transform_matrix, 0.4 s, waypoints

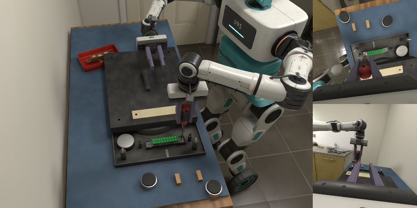R 489 -30 226, 27 96 -6, 96 -27 0, 32. L 499 215 163, 0 0 -100, 95 -33 0, 32. Base. Camera 901 808 1020, -30 -61 -74, -90 43 1
right matrix: 0.017 0.963 0.269 0.489 0.055 -0.269 0.961 -0.030 0.998 -0.002 -0.058 0.226; gripper: 0.032
left matrix: 0.325 0.946 0.001 0.499 0.946 -0.325 -0.002 0.215 -0.002 0.001 -1.000 0.163; gripper: 0.032
base: 0.000 0.000 0.000

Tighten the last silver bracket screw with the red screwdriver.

right matrix: 0.025 0.963 0.270 0.489 0.067 -0.271 0.960 -0.030 0.997 -0.006 -0.072 0.226
left matrix: 0.328 0.945 -0.003 0.498 0.945 -0.328 -0.002 0.215 -0.003 -0.002 -1.000 0.161; gripper: 0.018
